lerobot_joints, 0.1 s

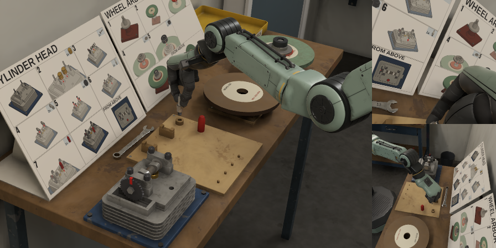R joints 6 35 61 -3 -59 4, 815 -67 95, 2 0 -100, 98 -17 2, 0, tips 20 44 149, 22 68 150, 8 54 76, -13 51 68. Torso joints 774. Camera -163 904 918, 59 -60 -55, -69 -72 5
{"j1.pos": 6.0, "j2.pos": 35.4, "j3.pos": 61.4, "j4.pos": -2.8, "j5.pos": -58.9, "j6.pos": 4.5, "grip.pos": 0, "thumb_x.pos": 19.5, "thumb_y.pos": 43.8, "thumb_z.pos": 148.7, "index_x.pos": 22.0, "index_y.pos": 68.2, "index_z.pos": 149.9, "middle_x.pos": 8.0, "middle_y.pos": 53.8, "middle_z.pos": 76.1, "ring_x.pos": -13.4, "ring_y.pos": 50.5, "ring_z.pos": 67.9, "t1.pos": 773.9}

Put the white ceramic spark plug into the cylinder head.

{"j1.pos": 3.9, "j2.pos": 30.3, "j3.pos": 73.0, "j4.pos": -1.9, "j5.pos": -65.5, "j6.pos": 2.9, "grip.pos": 0, "thumb_x.pos": 21.2, "thumb_y.pos": 54.7, "thumb_z.pos": 145.6, "index_x.pos": 23.6, "index_y.pos": 57.7, "index_z.pos": 146.1, "middle_x.pos": 8.0, "middle_y.pos": 53.8, "middle_z.pos": 76.0, "ring_x.pos": -13.3, "ring_y.pos": 50.5, "ring_z.pos": 67.9, "t1.pos": 773.9}
